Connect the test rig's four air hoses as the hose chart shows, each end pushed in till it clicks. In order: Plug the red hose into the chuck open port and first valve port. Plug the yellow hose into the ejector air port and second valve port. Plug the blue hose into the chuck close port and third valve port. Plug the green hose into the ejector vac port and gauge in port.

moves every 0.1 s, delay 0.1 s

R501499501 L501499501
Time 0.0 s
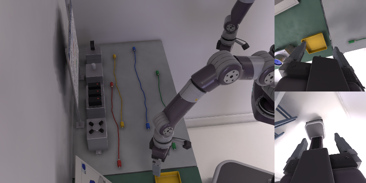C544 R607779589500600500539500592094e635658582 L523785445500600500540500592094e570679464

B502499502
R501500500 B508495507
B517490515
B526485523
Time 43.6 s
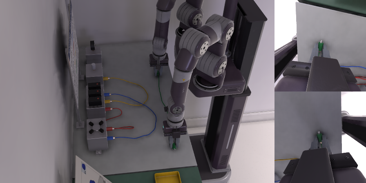C544 R528813611499599511599500510016e540688613 L540813489502599489401501490015e552689510

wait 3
R500500500
hold
hold
R500487500 L501481500
R499474501500499500500 L499463503
R492471506500493499500 L492459516500505500500
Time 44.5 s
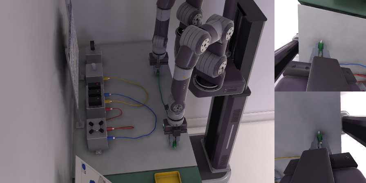C544 R527809611499599511599500510016e540686613 L540807489501599489401500490015e553686510

R483476511500487498500 L483466532500512500500
R476485514500483498500 L474480546500517499500
R473493516500481499500 L469493554501520499500
R471497516501480500500 L467499557502521500500
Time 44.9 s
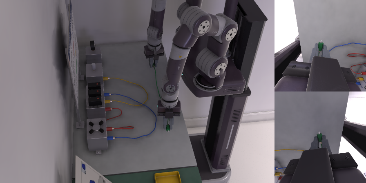C544 R520801615499600509595498530016e536676616 L531795503501599487400502508015e553673522

R470498516501479500500e493500505 L468500558503522500500e476498526
R470498516501478499500e497503508 L468500559503522500500e474499527
R471497516501478499500e499503507 L469500558502522500500e476501529
R470497517500478500500 L468500559502522500500
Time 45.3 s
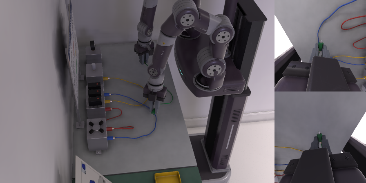C544 R507800621497600509581497558016e530677621 L517795528498599488408502539015e546673534

R470498517500478500500 L467500560502522500500
R470498516500478500500 L467500559502521500500
R470498516500478501500 L467499559503522500500
R470497516500478502500 L467499559503522501500
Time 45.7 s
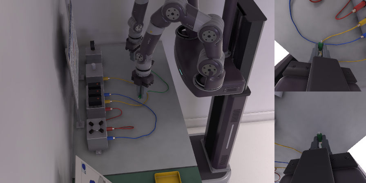C544 R494800628495600507558497581016e522677626 L502795553495599490425503566015e537675548

R471497515500478502500 L468499559502522501500
R471498515499478501500 L468498559502522501500
R471498515499479501500 L467498559502521501500
R472498513499480501500 L467499558502521501500
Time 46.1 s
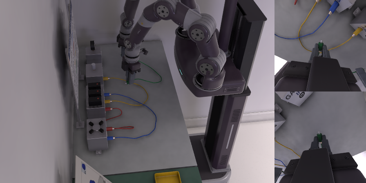C544 R481799634492600503529499596016e514678631 L488794577492599493450502586015e531681561

R473500512499480501500 L467501557502521501500
R474503509499482501500 L468506547502519501500
R475506506499484501500 L470512535502515501500
R478508502500488501500 L473515524502511501500
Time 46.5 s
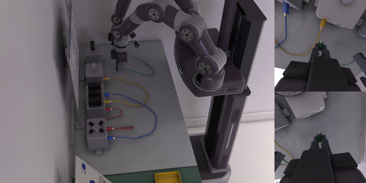C544 R467801640491600498499502600016e507683637 L472797601491600497478501598015e522695573

R483509499500492501500 L478516515501508501500
R489507498500494501500 L483513509501506501500
R493505499500496501500 L488510506501504501500
R495503499500498500500 L493506504501503501500
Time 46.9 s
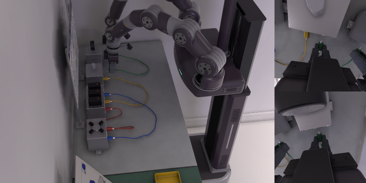C544 R462804640491600497490502599016e504687637 L464803605490600499486500599015e518703576

R497501499500499500500 L496503503
R499500499 L498501501500501500500
hold
hold
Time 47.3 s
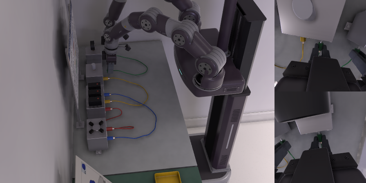C544 R460805639491600497488502599016e503689637 L462804606490600499489500599015e516707577

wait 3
R501498498 L501499498
hold
hold
L502499499
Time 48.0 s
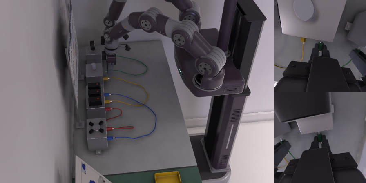C544 R460805639491600497488502599016e503689637 L462804606490600499489500599015e516707576

hold
L501499499
R499499499 L498500495
R496499499501499501500 L495500492
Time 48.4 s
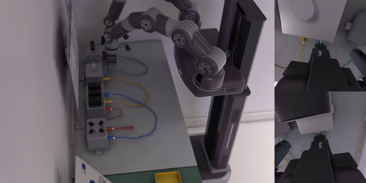C544 R460805639491600497488502599016e503689637 L462805605490600499489500599015e516707576

R494499499 L494500494
R494499499 L495500497500500501500
R494499499 L494499498
R493499498 L493498498
